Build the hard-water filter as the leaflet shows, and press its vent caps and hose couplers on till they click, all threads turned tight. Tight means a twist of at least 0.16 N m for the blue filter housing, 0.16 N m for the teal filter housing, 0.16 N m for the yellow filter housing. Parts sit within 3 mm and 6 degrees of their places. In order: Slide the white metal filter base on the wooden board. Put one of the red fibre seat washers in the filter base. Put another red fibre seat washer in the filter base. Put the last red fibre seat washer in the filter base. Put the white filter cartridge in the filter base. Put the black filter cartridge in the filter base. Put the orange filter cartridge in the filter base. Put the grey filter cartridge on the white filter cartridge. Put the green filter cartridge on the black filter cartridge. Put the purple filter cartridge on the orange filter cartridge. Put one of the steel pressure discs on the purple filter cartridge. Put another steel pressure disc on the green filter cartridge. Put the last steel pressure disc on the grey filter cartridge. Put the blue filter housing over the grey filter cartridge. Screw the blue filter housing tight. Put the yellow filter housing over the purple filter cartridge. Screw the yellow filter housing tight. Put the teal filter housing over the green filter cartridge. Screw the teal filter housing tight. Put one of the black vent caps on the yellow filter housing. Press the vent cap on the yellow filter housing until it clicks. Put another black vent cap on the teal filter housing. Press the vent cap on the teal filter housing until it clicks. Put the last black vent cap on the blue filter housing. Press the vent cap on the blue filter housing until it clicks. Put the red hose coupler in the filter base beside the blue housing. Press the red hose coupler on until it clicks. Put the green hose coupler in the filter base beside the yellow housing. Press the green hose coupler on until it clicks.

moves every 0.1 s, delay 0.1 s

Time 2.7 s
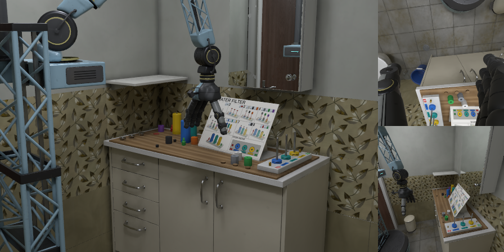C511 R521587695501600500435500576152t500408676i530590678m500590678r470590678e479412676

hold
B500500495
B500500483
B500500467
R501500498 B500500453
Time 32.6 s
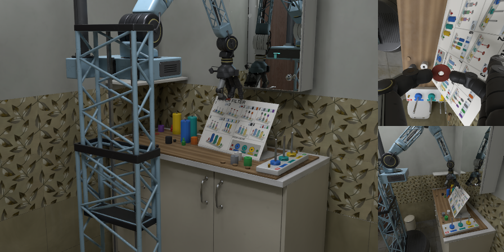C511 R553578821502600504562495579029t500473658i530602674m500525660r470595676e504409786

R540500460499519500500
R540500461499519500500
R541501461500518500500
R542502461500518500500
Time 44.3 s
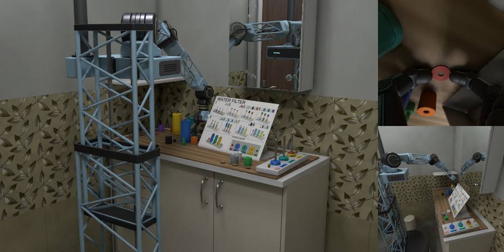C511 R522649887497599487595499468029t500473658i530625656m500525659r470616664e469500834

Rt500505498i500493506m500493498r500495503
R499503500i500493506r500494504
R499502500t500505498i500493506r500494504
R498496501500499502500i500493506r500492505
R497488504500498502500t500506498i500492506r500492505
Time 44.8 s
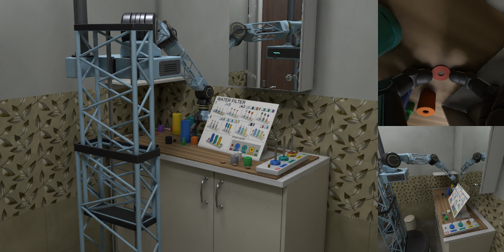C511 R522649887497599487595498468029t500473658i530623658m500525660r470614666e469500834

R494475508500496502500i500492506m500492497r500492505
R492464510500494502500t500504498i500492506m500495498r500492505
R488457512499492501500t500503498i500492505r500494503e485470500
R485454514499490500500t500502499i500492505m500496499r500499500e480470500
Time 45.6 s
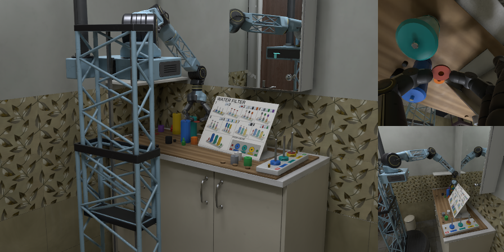C511 R512619896500599486599499487029t500473658i530604672m500525660r470602673e458478833

R473451499499495498500t500505498i500494503m500492497r500495502
R475452491500496498500r500496502
R486453480i500497502
R498454471500500499500m500492496r500498501e482454483
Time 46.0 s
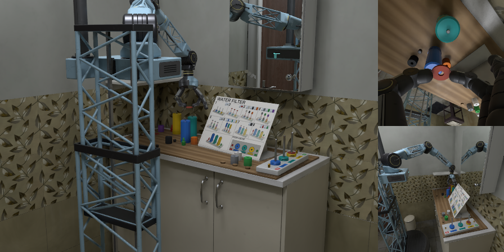C511 R502598895504599487600496495028t500473658i530597675m500525660r470597675e446460829

R510460464499502499500
R517467460499503499500
R527480456499504499500
R533491455499504500500
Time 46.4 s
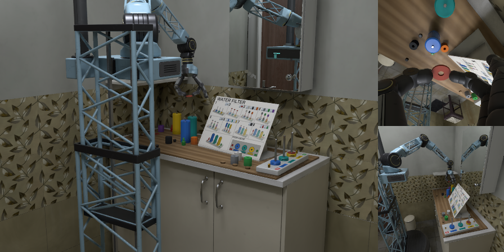C511 R504581881505599487600494493028t500473658i530595676m500525660r470595676e441440822

R536501455499504501500i500499500m500493497
R536505457500504501500t500504498m500494497r500499501
R536507457500504500500t500502499i500503498m500496499r500502499e525493497
R536507457499504500500i500507496r500507497e525496497
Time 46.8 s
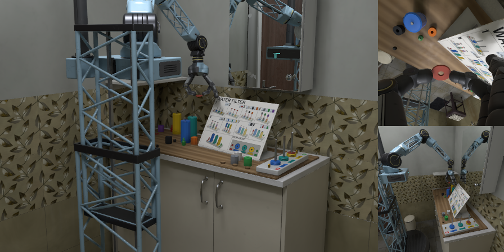C511 R518580862504599487599495487028t500473658i530594677m500525660r470595676e451432818

R537507457499504501500i500509496r500509496e529497497
R538508458500503501500i500508496r500508496
R538508458500503501500
R537509458500503500500i500504498m500496498r500503498
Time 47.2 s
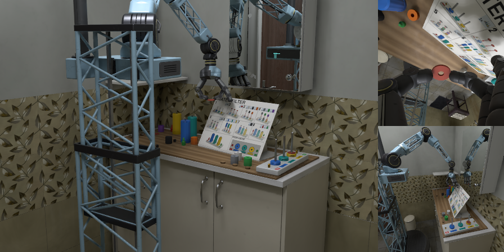C511 R534583844502599487598496482028t500473658i530603672m500525660r470603672e463430816

R537509458500504500500i500502499
R537508458500504500500r500502499
R537508458500504501500e535503494
R537508458500503501500e536505493
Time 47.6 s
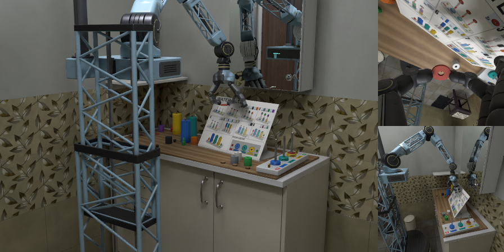C511 R550587826501599487597496477028t500473658i530606670m500525660r470606670e479429813

R537509458500503500500
R537509458500503500500
R538509459500503500500
R539510461500503500500
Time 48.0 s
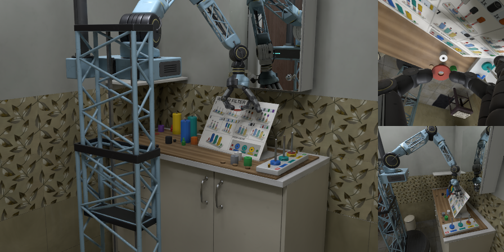C511 R566591809499599487596497473028t500473658i530606670m500525660r470607670e495431809

R540512462500502501500
R541513464500501501500
R542514464500501500500e539518486
R542514465500501500500r500499500e537518485
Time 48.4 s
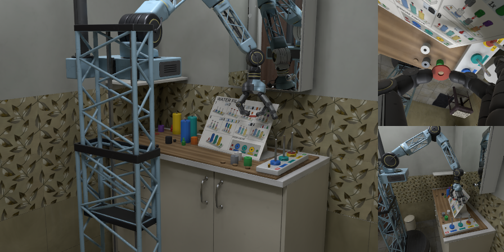C511 R583596792497599487595499470028t500473658i530606670m500525660r470607670e514436803

R541514465500501500500t500503499e538520483
R542514466501501500500e537520481
R541514466e536521480
R538514468500501500500e533520480
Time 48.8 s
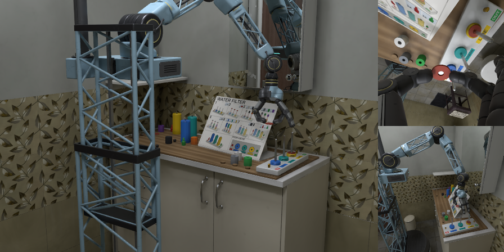C511 R601602778496599487595500468028t500473658i530606670m500525660r470606670e530445796

R530514476e526518484
R519515484e518516490
R509509493e509509495
Re503503498
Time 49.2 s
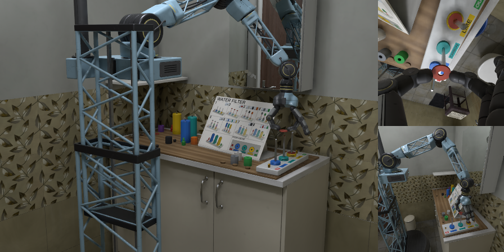C511 R613608767495599487595500468028t500473658i530606670m500525660r470606670e541453789

R500499500
hold
R500501500
R500506501
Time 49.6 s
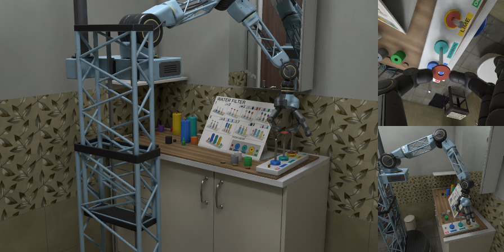C511 R614609766496599487595500468028t500473658i530606670m500525660r470606670e542454789

R500511501
R500515500
R500517500
R499522500
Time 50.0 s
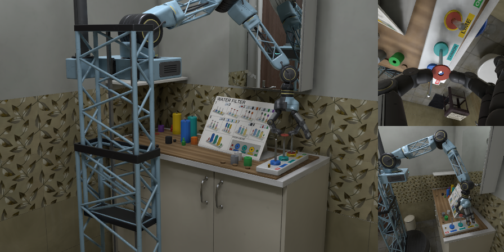C511 R614613766496599487595500468028t500473658i530606670m500525660r470606670e543457789

R499529500i500501499r500501500
R500534500
R500534500e509528500
R500532500i500500501m500496498r500499501e508527500
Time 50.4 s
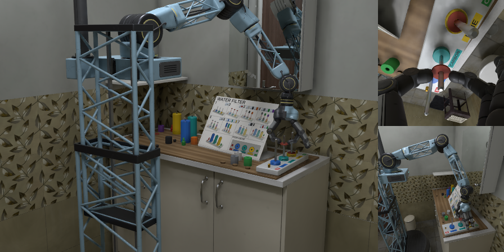C511 R614625766495599487595500467027t500474658i530607670m500524660r470607670e547466789

R499529500i500498501m500497499r500498501e507524499
R500521500m500496498e505517499
R500512500i500498501m500497499r500498501e503510499
R500505500r500500499e502504499
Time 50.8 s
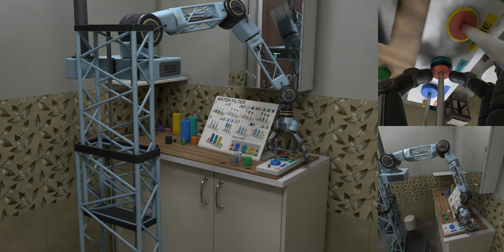C511 R614637766495599487595500468027t500474658i530605671m500524660r470605671e549476789

Ri500501499r500501499e501501499
Ri500501499r500502499
hold
Rt500502499
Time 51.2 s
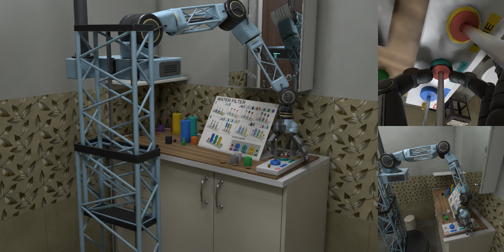C511 R614638766496599487595500468027t500474658i530605671m500524660r470606670e549477789

R500500500t500501500m500499500r500499500
R500501500t500499500i500499501m500501500
Rr500499500
Rt500498500m500502500
hold
Rt500495500m500504500
Rt500491500i500506496m500507500r500506496
Rt500490501i500513491r500513492
Rt500494500i500514490r500514491
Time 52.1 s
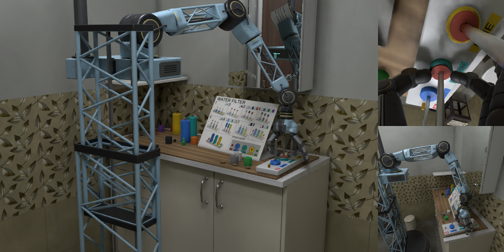C511 R614638766496599487595500468036t500469658i530606670m500528660r470606670e550477788

Rt500499500i500511492r500512492
R500498500t500498501i500508494m500504502r500507494
R499493499500501500500t500495507i500505496m500507507r500504496
R496486498500502500500t500493509i500503497m500508509
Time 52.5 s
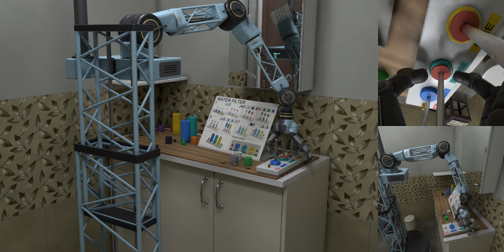C511 R614638766496599487595500468046t500464658i530621660m500533660r470622659e550477789

R488476496499506500500
R479469495498510500500t500498503r500501499
R469465499498514500500
R461465503497516500500e469468521
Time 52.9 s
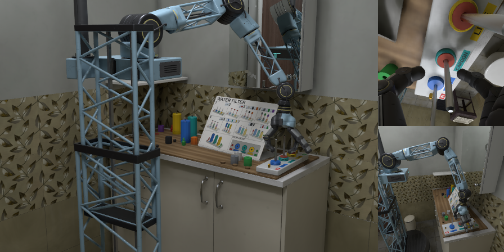C511 R610629765495599486592499460061t500457667i530624657m500541669r470624657e546468790

R458467510496515500500e462472527
R458469518496514500500t500500499e459476528
R458475525496513501500e457481528
R458481529496513502500e457489528
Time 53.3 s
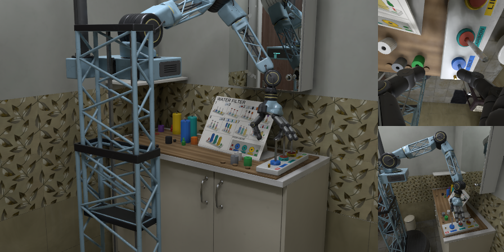C511 R593615769493598484580496441060t500457667i530624657m500541669r470624657e532454799

R457490532496512502500e458496528
R457497535497511502500e460500526
R458500536497510502500e462503524
R459501536497510502500e464504521
